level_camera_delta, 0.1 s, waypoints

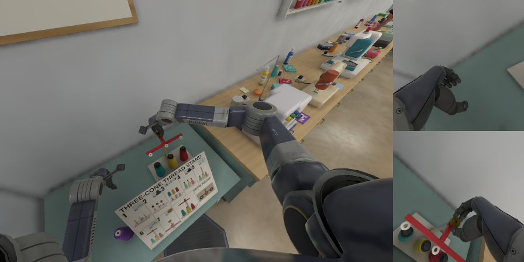R -189 525 407, 0 100 0, -72 0 69, 18, tips 14 30 124, 24 64 126, 6 61 124, -10 42 56, -22 42 51. L -400 634 198, 0 100 0, 70 0 -72, 50, tips 15 -15 124, 21 -79 126, 4 -79 125, -12 -80 122, -27 -82 109. Base. Camera 822, 0 78 62, 100 0 0

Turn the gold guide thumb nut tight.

R500501501500564500485t503514496i499492497m501496499r501499501l501499500 L500500500500502500501t500500500i500500500m500499500r500500500 B500500500
